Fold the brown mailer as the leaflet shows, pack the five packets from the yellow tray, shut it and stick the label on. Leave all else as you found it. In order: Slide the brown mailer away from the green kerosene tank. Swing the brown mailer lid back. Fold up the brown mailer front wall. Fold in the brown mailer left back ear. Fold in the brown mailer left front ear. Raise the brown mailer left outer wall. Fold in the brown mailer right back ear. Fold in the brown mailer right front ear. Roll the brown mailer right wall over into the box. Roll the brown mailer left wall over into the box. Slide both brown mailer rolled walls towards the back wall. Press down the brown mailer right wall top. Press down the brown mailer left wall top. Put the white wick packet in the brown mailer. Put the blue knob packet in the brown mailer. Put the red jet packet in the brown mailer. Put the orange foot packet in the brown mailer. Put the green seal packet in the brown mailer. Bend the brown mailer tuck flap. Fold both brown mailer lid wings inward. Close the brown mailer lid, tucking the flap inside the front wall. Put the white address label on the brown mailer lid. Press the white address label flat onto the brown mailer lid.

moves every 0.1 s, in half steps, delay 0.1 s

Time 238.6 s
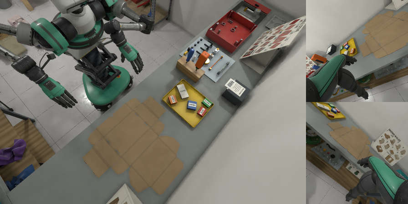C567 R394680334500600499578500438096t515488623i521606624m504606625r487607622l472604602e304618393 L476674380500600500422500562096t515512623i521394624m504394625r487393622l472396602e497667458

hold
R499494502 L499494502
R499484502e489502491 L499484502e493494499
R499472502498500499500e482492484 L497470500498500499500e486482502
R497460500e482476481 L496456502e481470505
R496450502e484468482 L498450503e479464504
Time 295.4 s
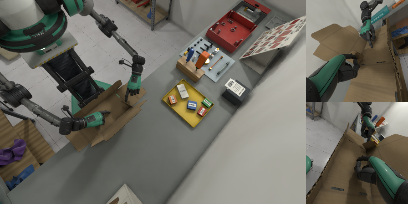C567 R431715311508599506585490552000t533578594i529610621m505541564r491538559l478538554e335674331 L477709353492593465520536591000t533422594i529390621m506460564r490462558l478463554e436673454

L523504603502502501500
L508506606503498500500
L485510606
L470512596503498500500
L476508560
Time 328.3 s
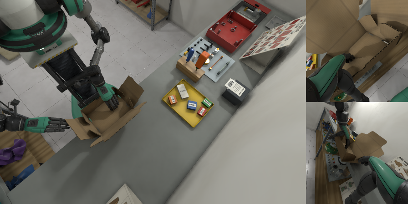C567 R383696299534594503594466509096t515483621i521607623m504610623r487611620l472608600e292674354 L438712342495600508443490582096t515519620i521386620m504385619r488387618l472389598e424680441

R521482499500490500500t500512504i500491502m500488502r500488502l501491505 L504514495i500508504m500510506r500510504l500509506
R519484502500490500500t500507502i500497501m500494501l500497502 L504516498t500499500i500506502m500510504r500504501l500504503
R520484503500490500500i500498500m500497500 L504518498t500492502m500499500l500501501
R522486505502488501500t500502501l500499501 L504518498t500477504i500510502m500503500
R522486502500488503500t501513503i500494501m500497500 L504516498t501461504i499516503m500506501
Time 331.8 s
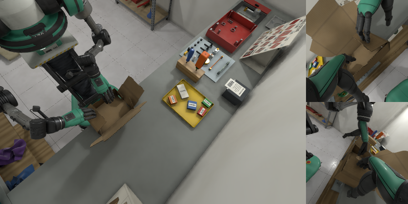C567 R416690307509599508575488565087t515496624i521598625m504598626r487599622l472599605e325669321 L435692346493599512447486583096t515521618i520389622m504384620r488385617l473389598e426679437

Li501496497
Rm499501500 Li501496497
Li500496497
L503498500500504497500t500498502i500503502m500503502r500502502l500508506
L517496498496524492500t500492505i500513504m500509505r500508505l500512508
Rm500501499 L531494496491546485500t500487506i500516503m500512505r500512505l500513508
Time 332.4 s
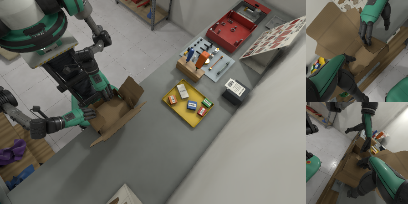C567 R416691307509599508575488565087t515496624i521598625m504598626r487599622l472599605e325669321 L435687347493599512449486585096t515521618i521389622m504385621r488385617l472391599e428679434

L538492497490556484500t500486505i500511502m500513503r500513503l500509505
L540492498490558484500t500487502i500508500m500512501r500512501l500510504
L540494498488558483500i500510500m500512500r500512500l500511503
L538494500488558483500t500490500i500511500m500512500r500512500l500509502
L540494501490558484500t500489500i500511500m500512500r500512500l500511501
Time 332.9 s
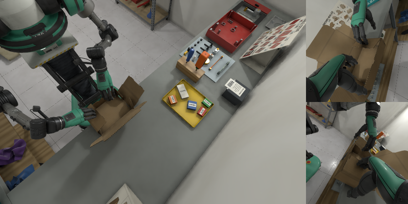C567 R416691307509599508575488565087t515496624i521598625m504599625r487599622l472599605e325669321 L445685345511599503493498600081t515502625i521409626m504404625r488404622l472410609e439674443

Rm500500501 L541494499490558484500t500489500i500511500m500512500r500512500l500512500
L541494499488558483500t500490500i500511500m500512500r500512500l500511500
L541492499488558483500t500490500i500511500m500512500r500512500l500503500
L541494499490560484500t500490500i500506500m500511500r500511500l500503500
L541494499490560484500t500490500i500504500m500505500r500505500
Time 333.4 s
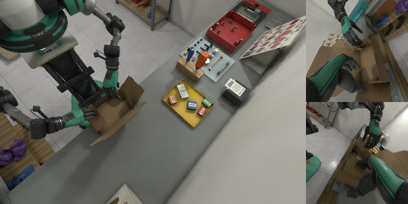C567 R416691307509599508575488564087t515496624i521598625m504598625r487599622l472599605e325669321 L456683345523596484545504589047t515487625i521427626m504423625r488423622l472426610e450666450

L541494499488558486500t500500499m500501500r500503500
L542496498488556486500t501491498i500506499m500503499
L542508498490552484500t500498500i500501500m500502500
L541526497491546485500t500494499i500503499r500501500
Rm500499500 L535546494495528491500t501485497i500506498m500504499
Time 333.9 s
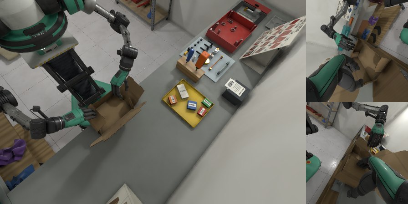C567 R416691307509599508575488564087t515496624i521598625m504598625r487599622l472599605e325669321 L468683343523590462584502554029t516476624i521433625m504430625r488429622l472428609e457659449

L525560494t500499500i500499500m500501500
L519560492500502500500t499503501i500496501m500499500
L516554490t499508502
L513546487
L507538485i500499500
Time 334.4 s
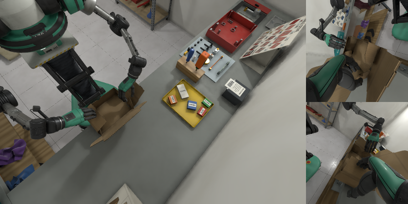C567 R416691307509599508575488564087t515496624i521598625m504598625r487599622l472599605e325669321 L475697341520588457590500543028t515474624i521432625m504431625r488430622l472428609e456661445

L503520490
L501506496
hold
L500500500
hold
Lt500497500i500502500m500502500r500503500l500503500
Lt500495500i500505500m500505500r500505500l500505500
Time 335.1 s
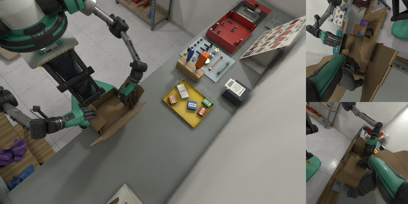C567 R416691307509599508575488564087t515496624i521598625m504598625r487599622l472599605e325669321 L476702339521588458590500543030t515476624i521431625m504430625r488430622l472428609e455662442

Rm501499501 Lr500505500l500505500
Lt500496500i500505500m500505500r500505500l500505500
Lt500496500i500505500m500505500r500505500l500506500
Li500505500m500505500r500505500l500506500
Rm500499500 Lt500496500i500505500m500505500r500505500l500506500
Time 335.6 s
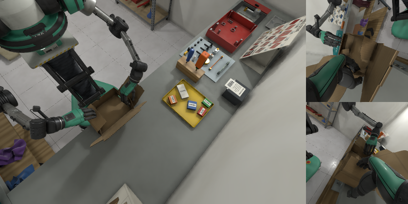C567 R416691307509599508575488564087t515496624i521598625m504598626r487599622l472599605e325669321 L476702339521588458590500543016t515469624i521438625m504438625r488438622l472436610e455662442

Lt500496500i500505500m500505500r500505500l500506500
Lt500496500i500505500m500505500r500505500l500506500
Lt500496500i500505500m500505500r500505500l501506500
Lt500496500i500506500m500505500r500505500
Lt500496500m500505500r500504500
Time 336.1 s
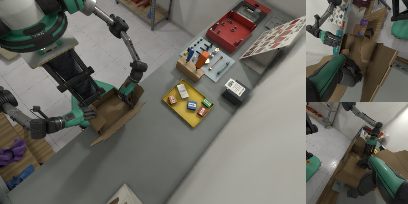C567 R416691307509599508575488564087t515496624i521598625m504598625r487599622l472599605e325669321 L476702339521588458590500543003t515464624i521446626m504445625r488446622l472446610e455662442

Lt500499500i500502500m499500500r500504500l500502500
Lt501489496i499506497m500502498r500504500l500504500
Lt502478491i499511495m500504497
Lt503472486i499514493m501507496r501505498
Lt503473487r501506497
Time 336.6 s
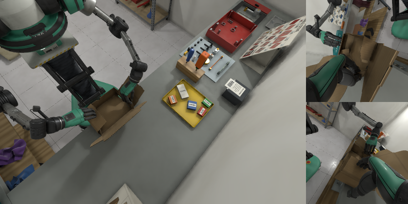C567 R416691307509599508575488564087t515496624i521598625m504598625r487599622l472599605e325669321 L475702339521588458590500543000t515461624i521448625m504448625r487449623l473450610e455662442

Lt503474488i498515493
Li498516493
hold
Rm500499500
hold
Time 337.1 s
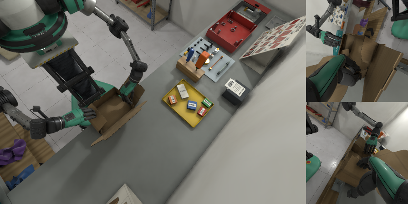C567 R416691307509599508575488564087t515496624i521598625m504598625r487599622l472599605e325669321 L476702339521588457590500543000t517461624i524448626m505449624r487451622l473451610e455662442

hold
L495504503500496500500
L489506507500492500500
L487510507500490500500
L488510506500490500500
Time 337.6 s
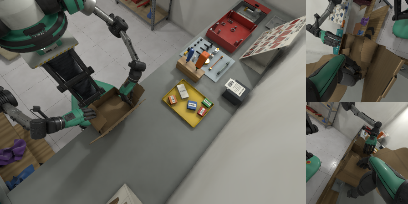C567 R416691307509599508575488564087t515496624i521598625m504598625r487599622l472599605e325669321 L474702340522588458589500546000t517461624i525449625m505449624r487451622l473451610e455663444

L486512504502486501500t501473488i495516493m500504499
L488514503502480501500
L486514502502478501500e480514515
Rm499499501 L489514501502478501500t504475488i503516493m500506497r501506497e480514512
L492516501502482501500
